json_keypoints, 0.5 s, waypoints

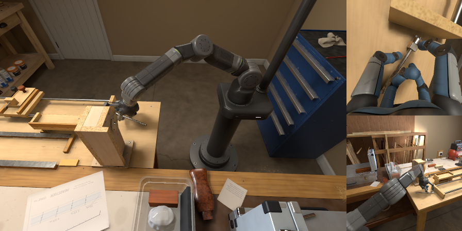R 243 -648 895, -20 -36 -91, -87 49 0, 28, tips 0 -18 147, 50 0 147, 0 26 148, 20 0 94. Camera 794 -387 1560, -65 -2 -76, -3 100 1
{"arm": {"points": [267.2, -604.7, 1004.4, 264.0, -660.0, 895.2, 221.8, -636.4, 895.2], "thumb": [0.0, -17.9, 146.8], "index": [50.2, -0.3, 147.0], "middle": [0.0, 26.5, 147.8], "ring": [20.3, 0.0, 94.3]}}

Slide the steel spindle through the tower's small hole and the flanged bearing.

{"arm": {"points": [256.3, -596.0, 992.2, 259.1, -651.1, 883.1, 215.1, -632.9, 883.1], "thumb": [0.0, -18.0, 146.8], "index": [50.6, -0.3, 147.0], "middle": [0.0, 26.5, 147.7], "ring": [20.2, 0.0, 94.3]}}
